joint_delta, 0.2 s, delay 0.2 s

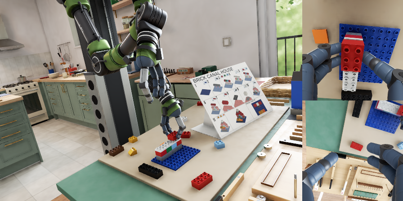R joints 4 21 96 -37 -97 -124, 600 -320 316, 0 0 -100, -33 94 0, 45, tips 0 -32 145, 12 30 146, -12 31 146. L joints -46 21 57 -32 -54 -123, 492 -140 86, -4 1 -100, 100 -4 -4, 25, tips 0 21 144, 12 -22 146, -12 -22 146. Torso joints 813. Base. Camera 1059 -767 467, -71 66 -25, 71 69 -17

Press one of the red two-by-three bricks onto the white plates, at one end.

R500500499500500500500t500500499m500500500 L498507480488509513485t500477490i500520493m500521492 B500500500
